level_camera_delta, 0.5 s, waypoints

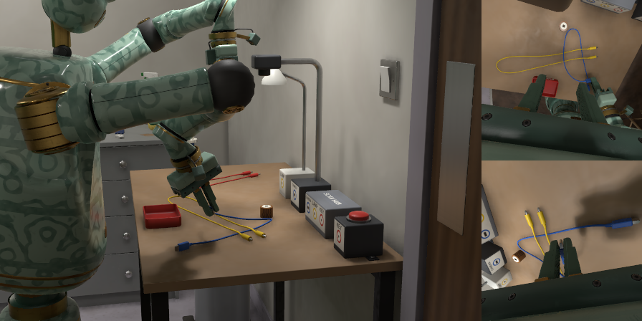R -73 420 1372, 35 90 24, -77 43 -48, 8. L -35 179 1555, 6 100 -6, 20 -7 -98, 48. Base. Camera 503, 0 22 98, 100 1 0

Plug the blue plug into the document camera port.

R558492510521421485493 L518588429470494470486 B500500500
